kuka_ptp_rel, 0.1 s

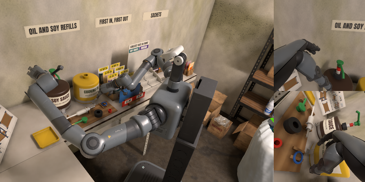R joints 82 67 -94 135 25 -59 53, 527 -47 99, 43 -25 -87, 63 77 9, 46, tips 17 4 124, 27 89 125, 6 44 75, -13 40 67. L joints 47 73 -17 79 -79 47 -157, 688 276 365, 37 -67 -65, -92 -17 -35, 96, tips 17 13 122, 29 -106 123, 6 -107 125, -18 -107 121. Torso joints 573. Base. Camera -117 908 957, 31 -76 -57, -89 -45 11

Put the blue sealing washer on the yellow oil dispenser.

R: PTP_REL {A1 -1.09, A2 -0.07, A3 -0.41, A4 -0.03, A5 -1.65, A6 0.51, A7 0.10}
R: GRIP(48.2)
